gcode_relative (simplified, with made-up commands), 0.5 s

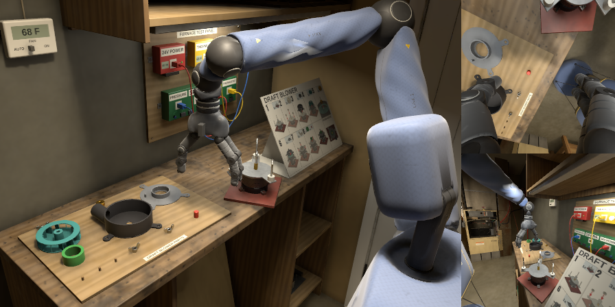R 624 -110 155, -2 -1 -100, -94 -35 3, 141, tips 0 -83 176, 15 81 178, -15 81 178. Base. Camera -30 583 654, 58 -70 -42, -76 -65 4

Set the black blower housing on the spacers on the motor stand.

G91 G1 X40.5 Y61.3 Z-39.1 A0.7 B0.7 C24.7 S141.1
